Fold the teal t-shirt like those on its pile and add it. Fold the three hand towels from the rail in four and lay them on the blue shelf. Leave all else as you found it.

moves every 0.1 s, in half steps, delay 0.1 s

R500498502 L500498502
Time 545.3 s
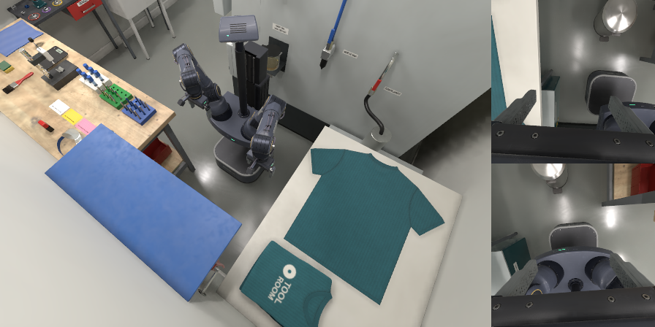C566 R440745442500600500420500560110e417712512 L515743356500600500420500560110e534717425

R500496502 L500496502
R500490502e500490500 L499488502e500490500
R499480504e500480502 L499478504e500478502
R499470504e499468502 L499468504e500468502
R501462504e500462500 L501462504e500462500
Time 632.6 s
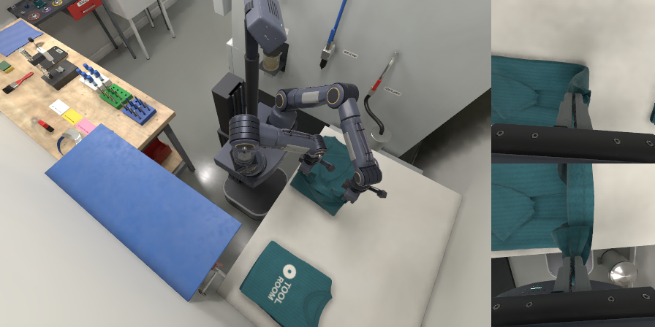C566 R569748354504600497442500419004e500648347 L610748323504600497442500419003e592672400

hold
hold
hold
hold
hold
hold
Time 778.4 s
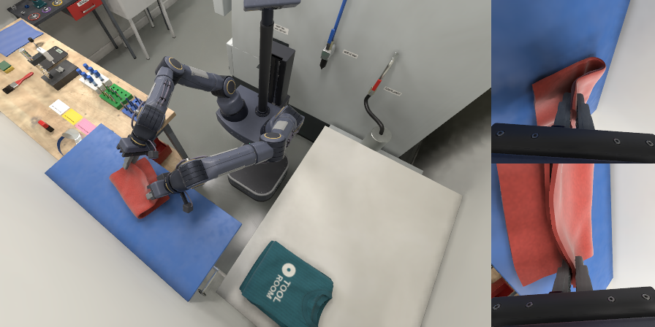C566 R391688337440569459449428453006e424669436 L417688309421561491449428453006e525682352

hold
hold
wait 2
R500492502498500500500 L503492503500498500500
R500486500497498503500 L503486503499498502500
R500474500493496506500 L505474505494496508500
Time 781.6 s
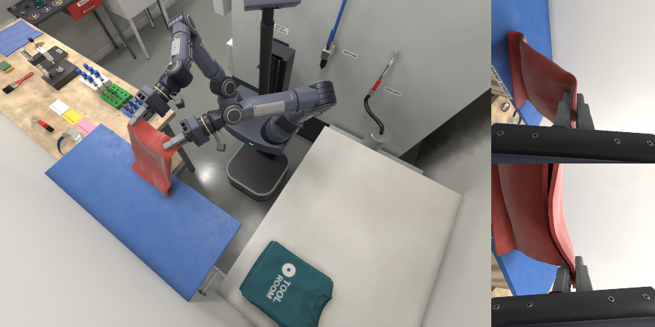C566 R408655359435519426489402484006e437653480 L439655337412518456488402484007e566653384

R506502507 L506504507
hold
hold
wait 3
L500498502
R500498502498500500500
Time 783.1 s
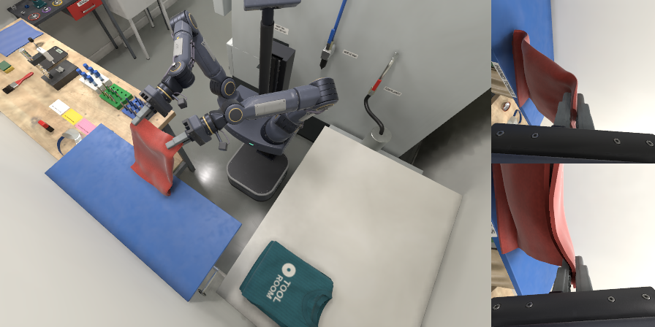C566 R409656360435519426489402485006e438652481 L440656339412517456489402484006e567653386

R506462509 L506462509
R507452511 L509454510
R509450512498500500500 L509450512498500500500
R511454514 L509452512
R511462514499500502500 L509462514499500502500
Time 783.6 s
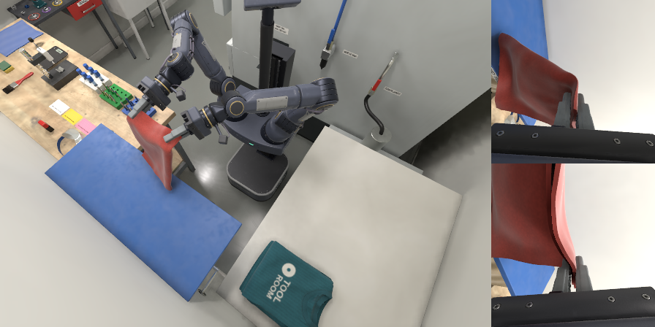C566 R410647362435519426489402485006e439652481 L441647340412517456489402485007e567653386

R509470514 L511472514
R511482514 L512482516
R512488516498500500500 L512488516
R512500518 L512498518
R513510520 L514510517
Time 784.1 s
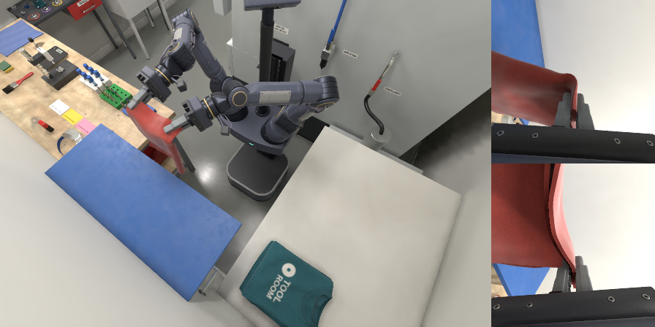C566 R412641365435518426490402486006e440652483 L443641343412516456490402485007e568653388

R513528520 L515528519
R512544518 L514544517
R509552510 L509550512
R505548505 L503548505
R500548500501500498500 L500548500502502500500
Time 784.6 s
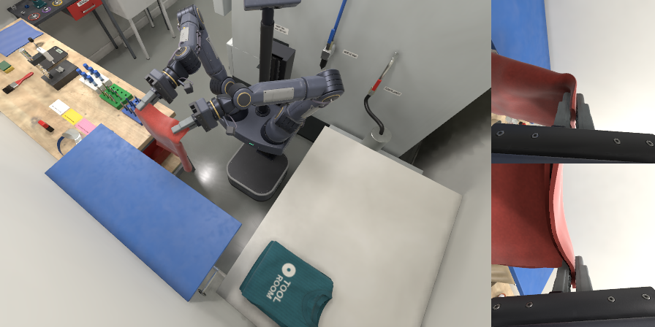C566 R415649369435517426490401486006e445651489 L446649347412516456490402486007e573652394

R498544499503500497500 L498544499501502498500
R497540497 L499540496501500498500
R497534497504500499500 L497534497503500497500
R497524497 L497526497
R500514498 L498516499
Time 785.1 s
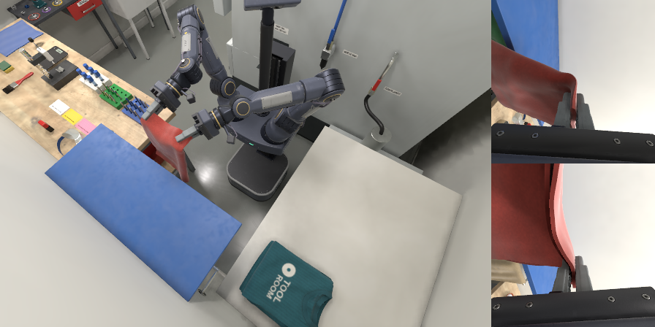C566 R414660368435520427489402484006e445651489 L445660346412518457488402484007e572652393

R500506500 L500506502
hold
L502498501
hold
R502500501
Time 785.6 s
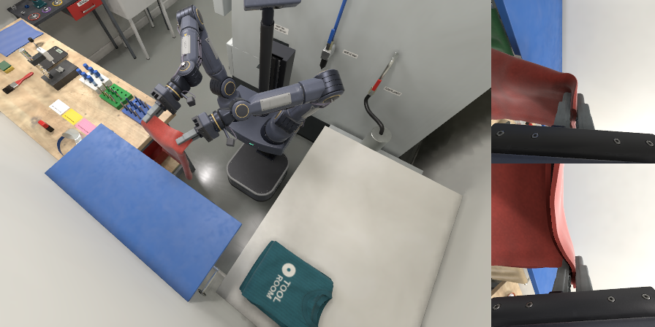C566 R414662367435520427488402483006e444651488 L445662346412519457488402483007e572652393

hold
hold
hold
hold
hold
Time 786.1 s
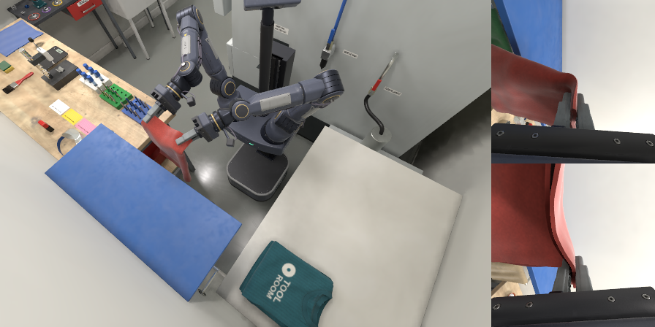C566 R414662367435520427488402483006e444651488 L445662345412519457488402483007e572652393

hold
hold
hold
hold
hold
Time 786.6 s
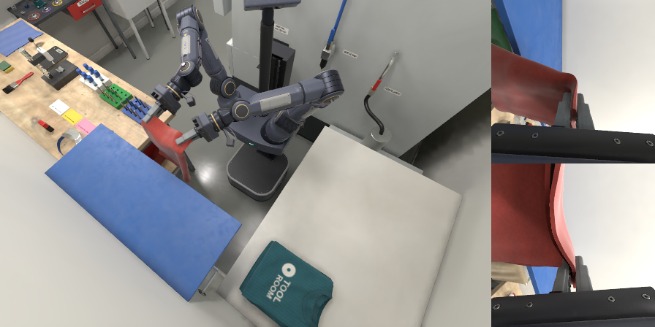C566 R414662367435520427488402483006e444651488 L445662345412519457488402483007e572652393

hold
hold
hold
hold
hold
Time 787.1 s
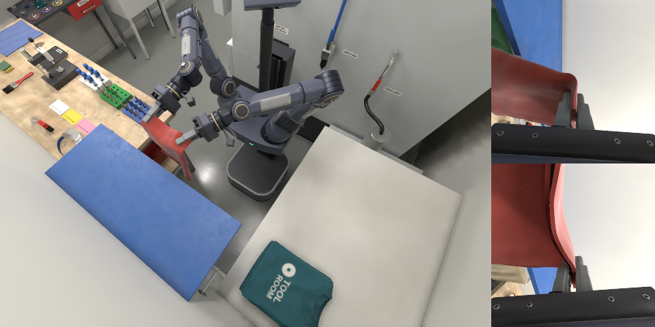C566 R414662367435520427488402483006e444651488 L445662345412519457488402483007e572652393

hold
R498498499 L500498498
R494498491 L494498491
R488500482 L488500482
R481500474 L481502474
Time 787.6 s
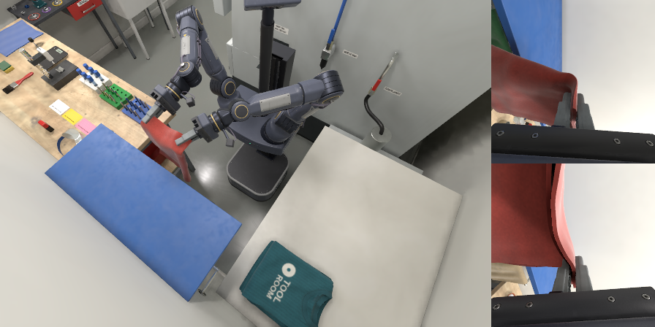C566 R413662366435520427488402483006e443651487 L444662345412518457488402483007e571652392

R473502465 L475502463
R470502458e457512455 L470502458
R467502454 L467502456
R465500455 L467502454
R469500456 L469500456
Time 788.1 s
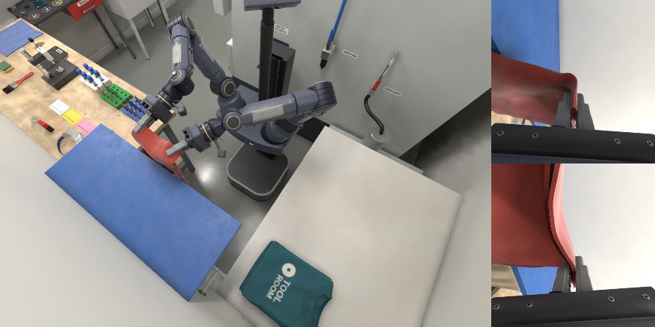C566 R406663356435521427488402483006e434654477 L437663335412519457488402483007e564654382

R469500456 L469500454
R467502454 L467502454
R467502454 L467502454
R467502454 L467500456
R467500456 L469500454
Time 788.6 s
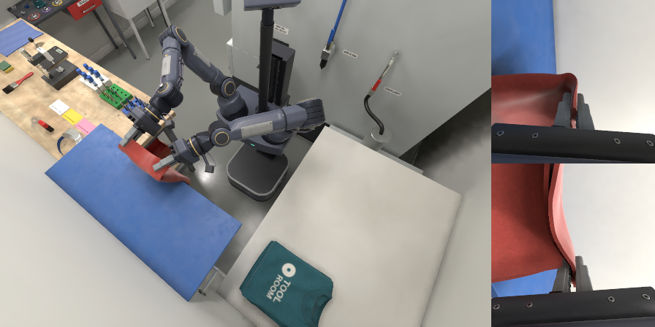C566 R397664344435521427488402483006e427658465 L428664322412519457487402483007e555660370

R467500454500500500500 L466500452
R466500452 L466500452
R466500452 L467500454
R467502454e481532445 L467500454
R470502458500500500500 L469500456500498500500
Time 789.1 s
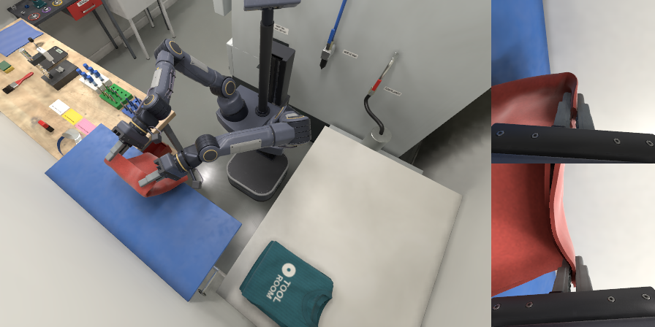C566 R388665331435521427488402482006e423663452 L419665309412519457487402483007e544669359

R470502460 L470502458502498500500
R472500461500500500500 L473502463
R475502465 L477504464
R480504468500500498500 L478504468500500500500
R481508474501500498500 L481506472502500500500
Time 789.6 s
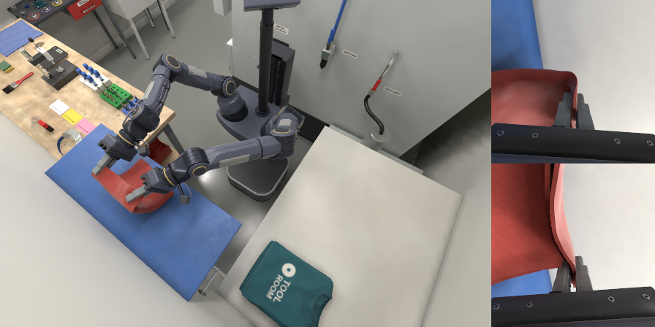C566 R380666320435522427487403482006e420670440 L411666298412520457487403482006e532678353

R485510479503500497500 L484512477503500497500
R488514484503500497500 L490516484505500497500
R496520491505500497500 L496520493507500496500
R502524500509500496500 L500522500507500494500
R505526505511500493500 L503526505508500492500
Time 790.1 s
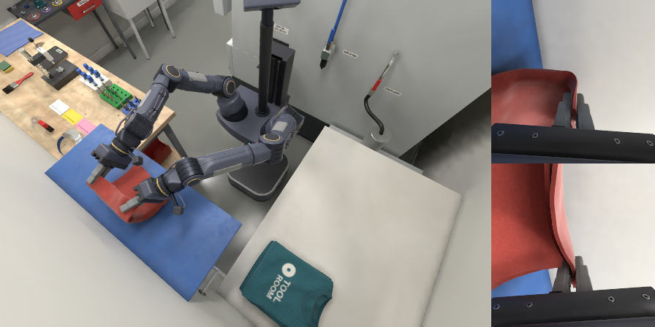C566 R376669314436526428485404479006e421675432 L407669292412524458485404478006e524684352

R506526507510500491500 L506528507510500491500
R506528509512500491500 L509528510512500491500
R507524511510500491500 L509526510513500493500
R507518511509500494500 L509518510509500494500
R506512509505500497500 L506512507505500497500e499496502
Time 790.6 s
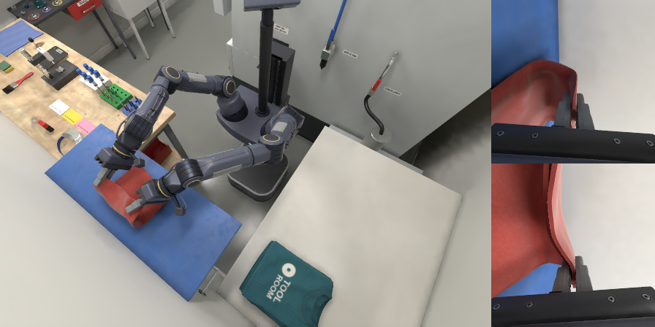C566 R377676315438537431478407469006e420676432 L408677294414533461478407469006e524684351

R503506505503500497500 L503504505
L503500503
L503498503
hold
hold
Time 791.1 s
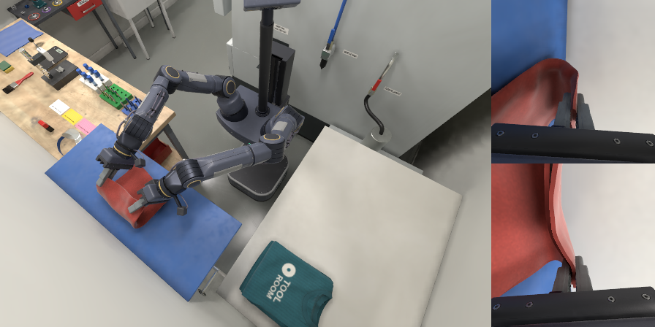C566 R378678316439541432476409467006e420676432 L409678294415536462477409467006e524683352

R503500505 L503500505501500498500
R506502507502502500500 L504502507503500497500
R507506511505502497500 L507506511505502497500
R509508514509502494500 L509510512509502494500
R513512520510502491500e497504497 L511512514510502491500
R516512523510504491500e498504499 L511514520510504491500
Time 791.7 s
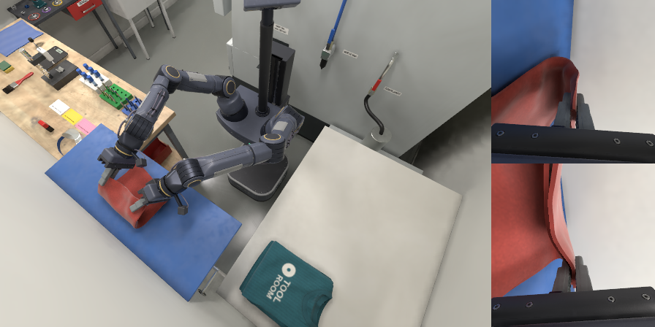C566 R379680318439544434474411464006e420675432 L410680296416540464474411464006e525683352

R516514525512504491500 L513514522510504491500
R518514525512504491500 L515514521512504491500
R518512525512504491500 L515512521512504491500
R519512526510504491500 L515512521512504491500
R519512528512504491500 L518512523512504491500
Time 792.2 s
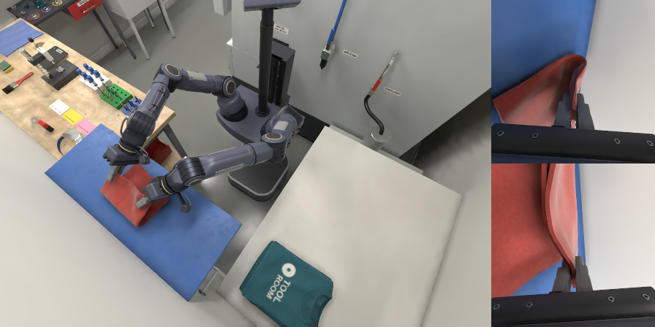C566 R382684323441555441466417456006e421675433 L412684300418549471466417456006e526682352

R521512528512504491500 L518512525510504491500
R521510528510504491500 L518510525510504491500
R521508528510504491500 L518508525510504491500
R519506526508504492500 L516506523508504492500
R515504521507504494500 L513506520507504494500
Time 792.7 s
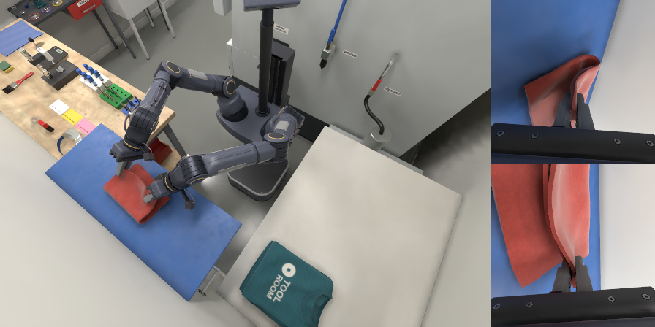C566 R387687330444565449458424450006e421672435 L416687306421558479458424450006e528681352

R512504516505502495500 L509504514505502495500
R509502512 L507502511503502497500
R506500507501500498500 L504500507
L503500503502500500500
hold
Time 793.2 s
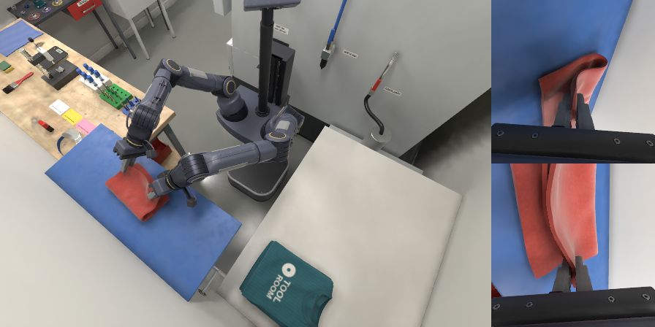C566 R389688333445569452455428448006e422671436 L418688309423561483454428448006e529681352

hold
R501498504
R501498504500500500514 L501496504498500500514
R500494502 L500494502
R500492500500500500518 L500492500500500500518
R500492500 L500492500
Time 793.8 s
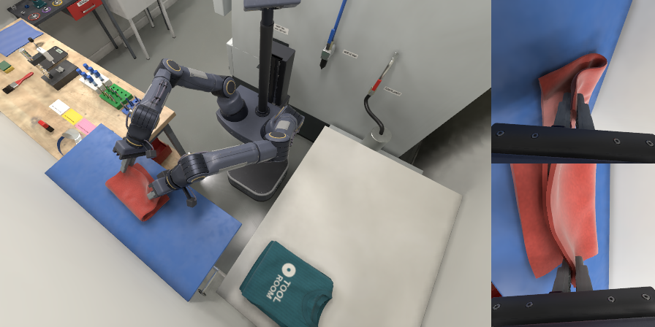C566 R389687333445569452454428448011e422671436 L418688309423561482455428448008e528681352

R501494504 L503494503500500500504
R506494509 L509494510
R512494516 L514494515
R517496521 L517494521
R518496523500500500503 L519494520
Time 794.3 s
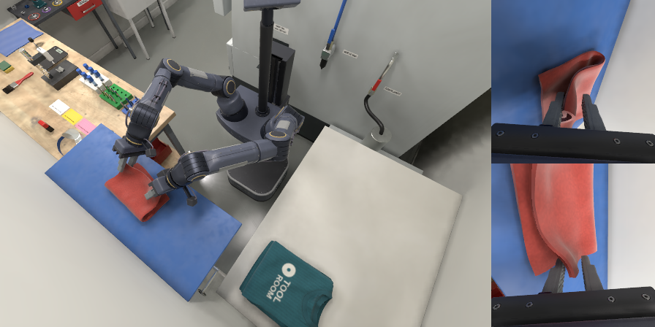C566 R390686334445569453454428448024e422671437 L419686310423561483455428448026e529680352

R520494522 L521494522
R522490524500500500505 L522492526500500500503
R525490527e498492519 L523490528
R525488529500500500508 L523488529500500500506
R524486531 L526488531
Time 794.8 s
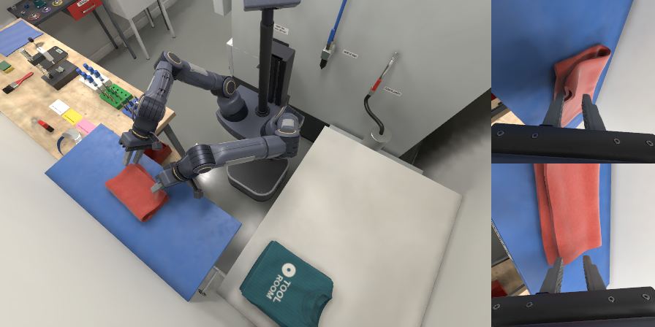C566 R395685340445569452455428448029e422667443 L424685315423561482455428448026e537676353

R526484531499500502500 L528484532498500500505
R528480531497498503500 L530478532497498503500
R527478529495496503503 L529476534495498505500
R523476528495496505500 L528478532495496505500
R520480524495496505500 L523480528495496503500
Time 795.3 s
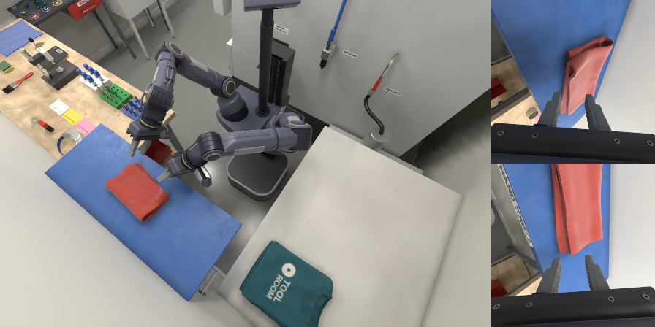C566 R401680347445567450457426449035e424663451 L431681323422559480457426449035e547671357

R514484517 L517484519497498503500
R509490512498498500500 L509490514
hold
L503498503
hold
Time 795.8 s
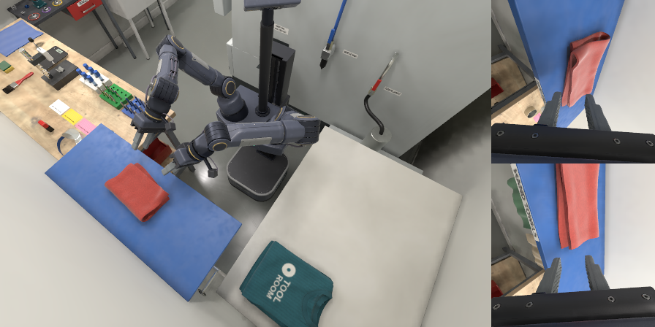C566 R405677351444564447460424450035e425661456 L434677327421557477459424450035e553667360

hold
R502504508498498500500 L503500505498498500500
R503512514496494501500 L507504511496496501500
R505520523492490502500 L513510520493494504500
R509530531490484500503 L519516526491494504503
R511540540487480499500e507488585 L524524533489492505500e537468545
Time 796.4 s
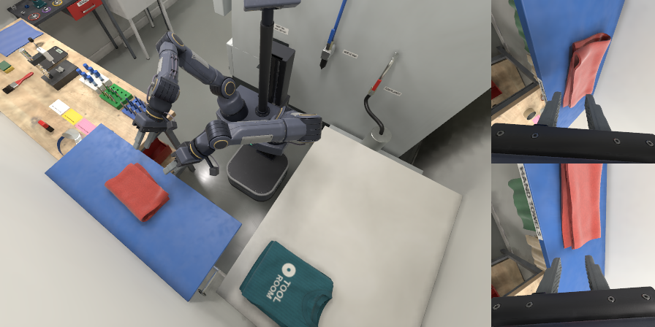C566 R405680352446562443462422450035e425660462 L435679329421556474461422451035e555666362

R512544544487476499504 L525528535487490505500e536464555
R510546545487476499500 L525534535485486506500e530464559
R509546539485476499500 L522540534483486508500
R505542530487476499500 L516544523483486508500
R499538521489478498500 L509548512483488506500
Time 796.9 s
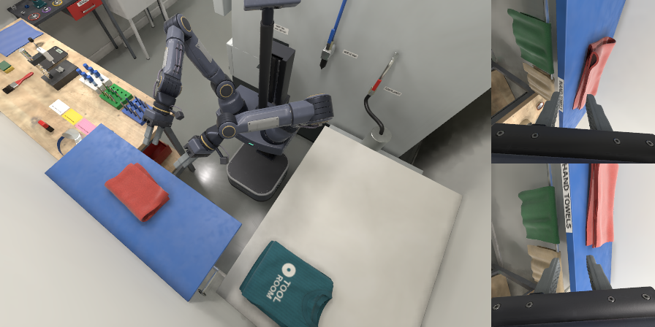C566 R407691363459555427471417453039e433655483 L441687337422548460470415457038e564657375

R493534512489480498500 L501548506485488506500
R492532508489482498500 L500552502487488505503
R494530508491486498503 L499554502487488507500
R496528507494488499500 L500556500485488508500
R495526505494488499500 L498558499485488508500
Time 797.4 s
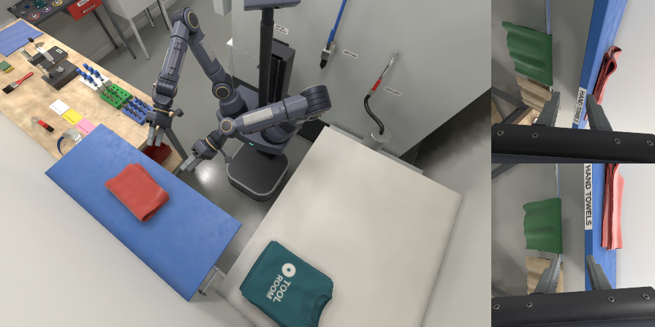C566 R406700366472548417477413457039e439653489 L441700338425537446478408466038e560655379

R495524505492490500500 L496556499485488508500
R495526503492492500500 L496558499485488508500
R497524503492494502500 L495558497485488508500
R498524500492494502500 L497560495485488506500
R498524499492496502500 L497558495485488506503
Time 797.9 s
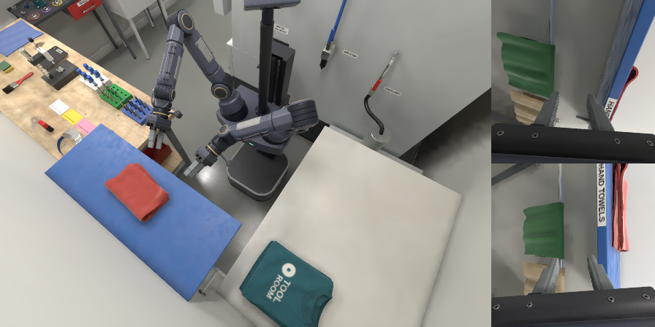C566 R404707366479543412481410461042e432657490 L440715337429525434487404477041e549660369

R497524497492496502500 L497556495485488508500
R497524497493498504500 L495554495485488508500
R494528493495500503500 L492556492489490505500
R491532488495502503500 L489558488491492504500
R487534480495504503500 L488556482493494504500
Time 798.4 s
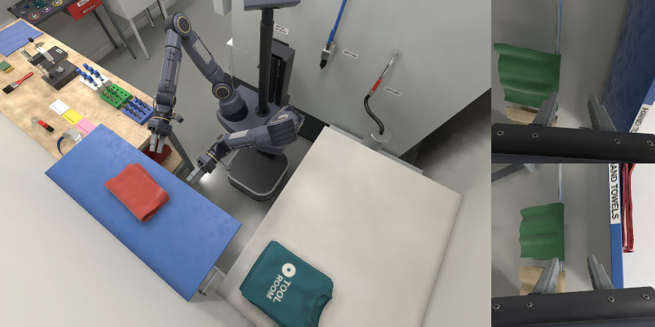C566 R402714365481537409484407466042e430657487 L438730336435513425494401488044e532671359

R484538477495506505500 L485556479492496502500e454558470
R481538474494508508500 L481550474492494502500
R479538472492508508500 L479544472495494503500
R476536469489508507500 L477532472495496503500
R475534465489508507500 L477524471495496503500
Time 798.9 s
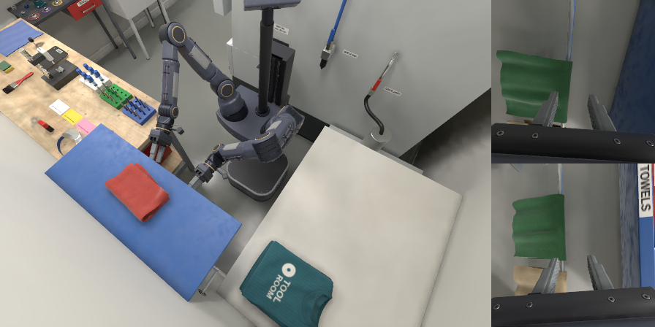C566 R398724358475530408487405472042e425659474 L433744329438507421497400494044e520685352

R476536460490510509500 L475518465494496501500
R475542456488510509500 L473514463
R471550453486510509500 L472510461498498500500
R469552454484510510500 L472510461499498502500
R471552455484510510500 L473506463497498503500
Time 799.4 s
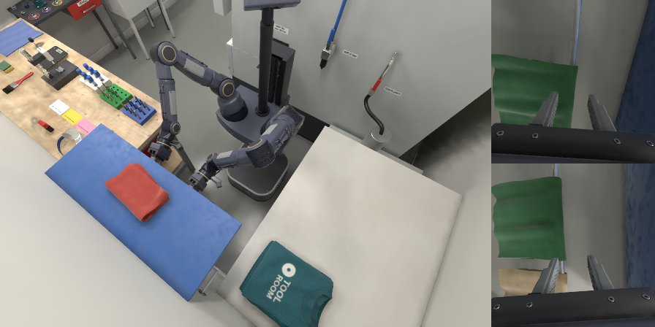C566 R390735347466518408492402483042e414668457 L426749320441503420498400498044e514693350

R474552459484508510500 L475504465
R479548462483506508500e462578443 L479500470498498500500
R481540472487506507500e471568455 L484500475
R487528480491504504500 L488500484
R493516487495502503500 L494498491498500500500
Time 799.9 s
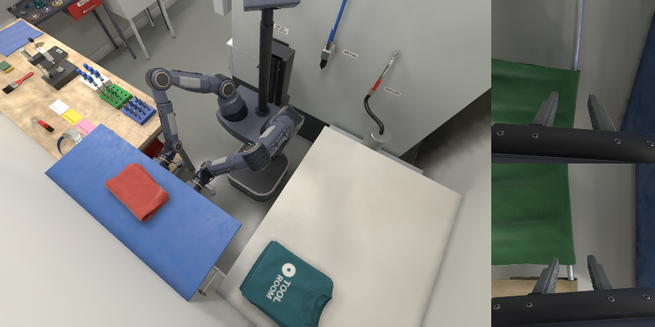C566 R383748337458503409499400497042e405686441 L419751311442501418500400499044e511698350

R497508495496502501500 L499498496
hold
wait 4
L502498500
hold
hold
